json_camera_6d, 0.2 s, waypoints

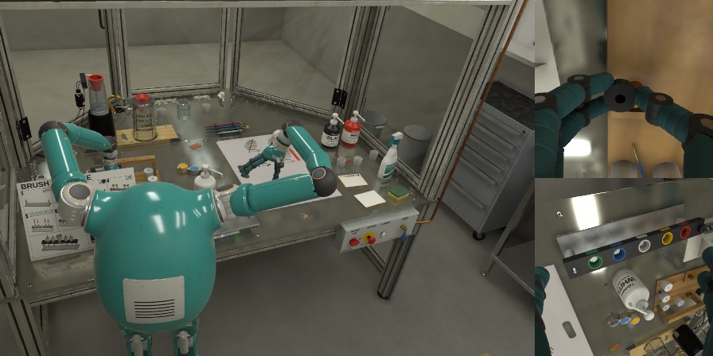R -30 -10 1710, -50 71 49, -81 -19 -56, 126, tips 0 -75 146, 12 74 147, -12 74 147. L -683 51 1970, -11 81 58, -35 -57 74, 16, tips 0 16 145, 12 -16 146, -12 -18 146. Base. Camera 1334, 11 -81 -58
{"right": {"position": [-0.030, -0.010, 1.710], "rotation": [0.307, 0.675, -0.671, -0.807, -0.189, -0.559], "gripper": 0.126, "thumb": [0.000, -0.075, 0.146], "index": [0.012, 0.074, 0.147], "middle": [-0.012, 0.074, 0.147]}, "left": {"position": [-0.683, 0.051, 1.970], "rotation": [-0.930, 0.122, -0.346, -0.350, -0.574, 0.740], "gripper": 0.016, "thumb": [0.000, 0.016, 0.145], "index": [0.012, -0.016, 0.146], "middle": [-0.012, -0.018, 0.146]}, "base": [0.000, 0.000, 0.000]}

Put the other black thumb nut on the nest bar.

{"right": {"position": [-0.031, -0.010, 1.710], "rotation": [0.307, 0.675, -0.671, -0.807, -0.189, -0.560], "gripper": 0.126, "thumb": [0.000, -0.075, 0.146], "index": [0.012, 0.074, 0.147], "middle": [-0.012, 0.074, 0.147]}, "left": {"position": [-0.629, 0.042, 1.967], "rotation": [-0.860, 0.216, -0.463, -0.499, -0.545, 0.674], "gripper": 0.002, "thumb": [0.000, 0.001, 0.139], "index": [0.012, -0.004, 0.142], "middle": [-0.012, -0.006, 0.142]}, "base": [0.000, 0.000, 0.000]}
